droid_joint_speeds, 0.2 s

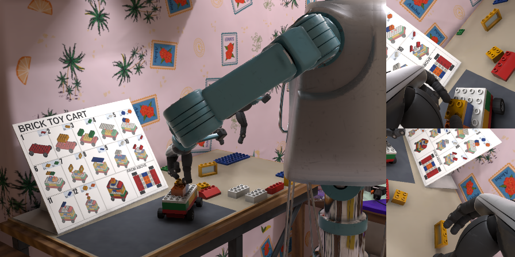R joints 59 64 -87 133 26 -59 63, 381 -199 135, 0 0 -100, 94 34 0, 43, tips 15 18 124, 24 75 126, 7 76 125. L joints 58 46 -87 115 31 -51 48, 416 114 89, -1 -1 -100, -82 58 1, 15, tips 17 -26 107, 17 -67 108, 6 -45 64. Torso joints 382. Base. Camera -195 1429 585, 39 -89 -23, -92 -39 -2

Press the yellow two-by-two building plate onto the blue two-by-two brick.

[0.00, -0.01, 0.00, -0.01, 0.00, 0.00, 0.00, 0.55, 0.000, 0.000, 0.000, 0.000, 0.000, 0.000, 0.000, 0.000, 0.000, -0.02, 0.00, 0.01, 0.00, -0.03, 0.01, 0.02, 1.00, 0.000, 0.000, 0.000, 0.000, 0.000, 0.000, 0.000, 0.000, 0.000, 0.001, 0.000, 0.000, 0.00]
